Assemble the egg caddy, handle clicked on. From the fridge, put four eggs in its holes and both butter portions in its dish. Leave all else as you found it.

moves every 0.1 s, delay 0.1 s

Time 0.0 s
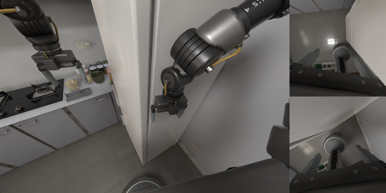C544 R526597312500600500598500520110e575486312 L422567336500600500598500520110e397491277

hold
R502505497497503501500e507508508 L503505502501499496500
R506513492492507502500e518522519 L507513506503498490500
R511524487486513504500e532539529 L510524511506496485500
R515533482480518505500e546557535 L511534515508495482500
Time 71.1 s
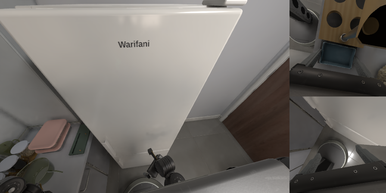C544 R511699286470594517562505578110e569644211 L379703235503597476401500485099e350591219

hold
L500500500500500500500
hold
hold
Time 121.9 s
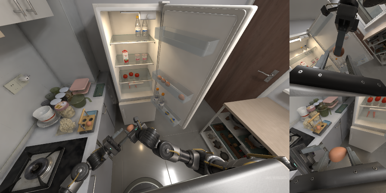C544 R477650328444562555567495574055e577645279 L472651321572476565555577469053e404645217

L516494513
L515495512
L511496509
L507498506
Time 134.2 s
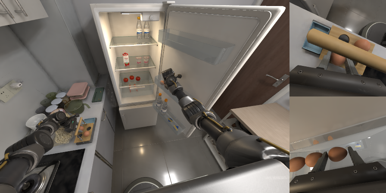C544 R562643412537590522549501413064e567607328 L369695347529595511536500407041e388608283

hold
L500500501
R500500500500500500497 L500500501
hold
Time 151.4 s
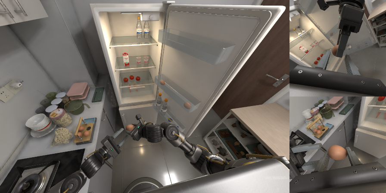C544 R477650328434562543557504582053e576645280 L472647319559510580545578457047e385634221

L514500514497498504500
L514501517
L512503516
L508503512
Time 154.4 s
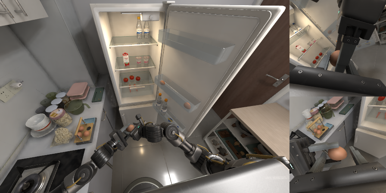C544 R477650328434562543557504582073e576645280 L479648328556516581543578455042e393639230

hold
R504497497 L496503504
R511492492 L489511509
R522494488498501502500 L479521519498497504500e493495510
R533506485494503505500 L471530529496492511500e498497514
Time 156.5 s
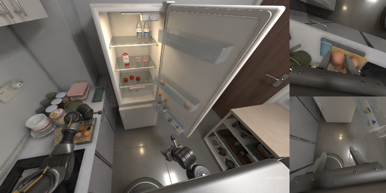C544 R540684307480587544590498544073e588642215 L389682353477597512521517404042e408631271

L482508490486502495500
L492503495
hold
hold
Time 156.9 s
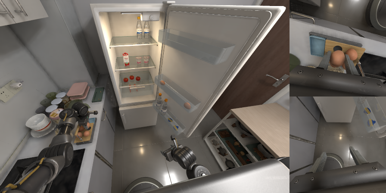C544 R540683308480587544590498544073e588642215 L383685349483599497519500402042e406624279

hold
R500500500 L498503501
L497507501
L496511501
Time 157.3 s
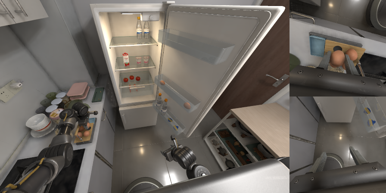C544 R540684308480587544590498544073e588642216 L383686350483598497519500402042e406624279

L496514500
L497514500
L499513500
L500510500
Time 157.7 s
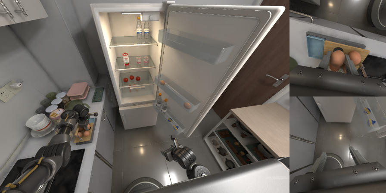C544 R540684308480587544590498544073e589642216 L382691350483598497519500402042e404623280

L500509499
L500506499
L500504499
L500502499
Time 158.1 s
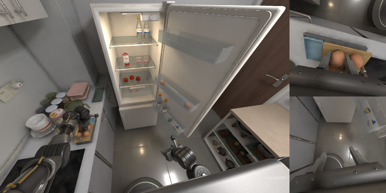C544 R540684308480587544590498544073e589642216 L382694349483598497519500402042e403623280

hold
hold
L501500499500500499505
hold
hold
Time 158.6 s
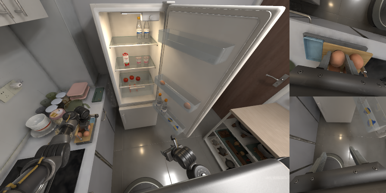C544 R540684308480587544590498544073e589642216 L382695349483599497519500402042e403623280

L500500500
L500499500
L501493500
L503486500
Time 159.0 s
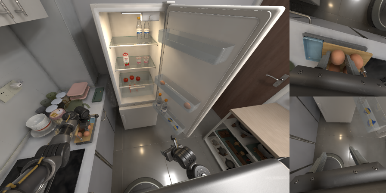C544 R540684308480587544590498544073e589642216 L382695349484599497519500402047e403623280

L508477501501499500500
L514472501504496500500
L527472501511489498500
L538476498518482496500
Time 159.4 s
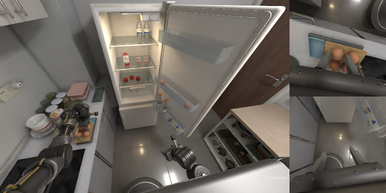C544 R540684308480587544590498544073e589642216 L385686350484599499521503402047e407626278

L546483491521478495500
L548488482522477494500
L548496473521478492500
L548502464520478490500
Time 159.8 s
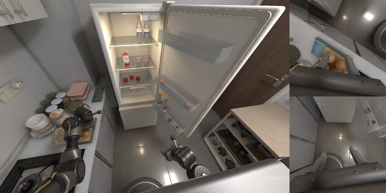C544 R540684308480587544590498544073e588642216 L401679347486597522547526416047e422640264

L543507457517479490500
L541510452515479489500
L536511448513481488500
L534512445511481486500
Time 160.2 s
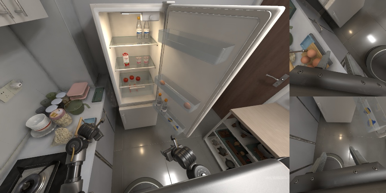C544 R540684308480587544590498544073e588642216 L419680331488590541573536442047e427649235

L530511443508481485500
L528509441505481483500
L525506438503480482500e464481449
L522501439501479481500e476482455
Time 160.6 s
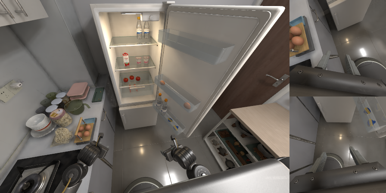C544 R540684308480587544590498544073e589642216 L431684309493587550591526468047e409646209

L516498449499482484500e489486463
L511497464498486488500e502492471
L505498482499493494500e505496485
hold
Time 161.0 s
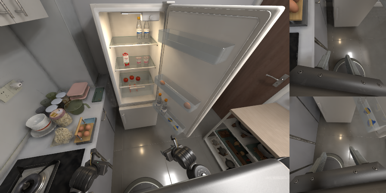C544 R540683308480587544590498544073e589642216 L438683288500587549600504493047e404640193

L500501501500500500500
hold
hold
hold
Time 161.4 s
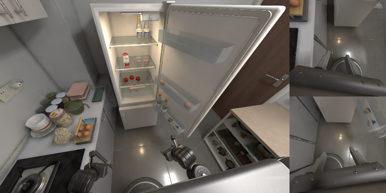C544 R540683308480587544590498544073e589642216 L439683287500587549600502495047e404639191

B501500498
B503500491
B506500480
B509500468
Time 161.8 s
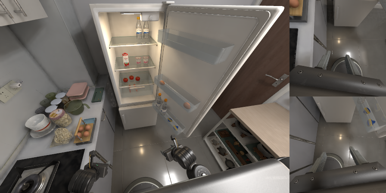C544 R540683308480587544590498544073e589642216 L439683287500587549600502495047e404639192

B512500457
R501501500 B515499447
B518499438
R501500500 L501500501 B520499432
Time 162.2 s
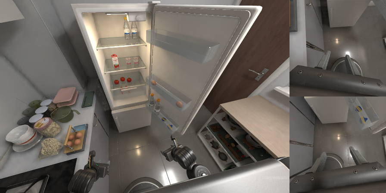C544 R540683308480587544590498544073e589642216 L439683287500587549600502495047e404639192

R501500501500501500500 B522499426
Re497500498 B523498421
B525498416
B525498414
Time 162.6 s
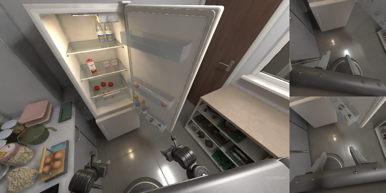C544 R540683307480587544590498543073e588642215 L439683287500587549600502495047e405640191

B525498414
B525498415
B524498419
B523498422
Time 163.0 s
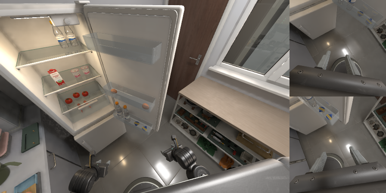C544 R540683307480587544590498543073e588642215 L439683287500587549600502495047e405640191

B521498428
B520499435
B517499443
B514499452
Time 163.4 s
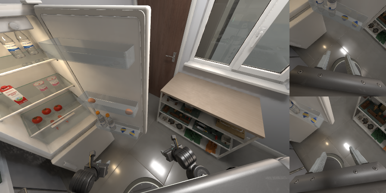C544 R540684307480587544590498543073e588642215 L439683287500587549600502495047e405640191

B511499461
R499499499 B508499472
L499499499 B505499483
R499500500500499500500e502500502
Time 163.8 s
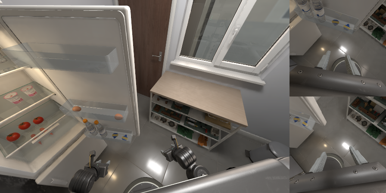C544 R540683307480587544590498543073e588642215 L439683287500587549600502495047e405640191

Re504500503
Re503500502 L500500499
Re500500500
Re500500500
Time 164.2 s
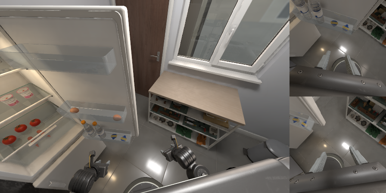C544 R540684308480587544590498544073e588642216 L439683287500587549600502495047e404639192

Re500500500
Re500500500
Re500500500
Re500500500
